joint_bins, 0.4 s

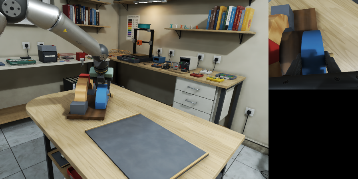R joints 22 38 27 86 11 39 -58, 693 36 113, 34 37 -86, 73 -69 0, 50. Torso joints 428. Base. Camera 162 -710 406, 68 66 -32, 71 -70 6

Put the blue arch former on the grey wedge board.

159 114 129 144 138 129 116 92 128 128 128 128
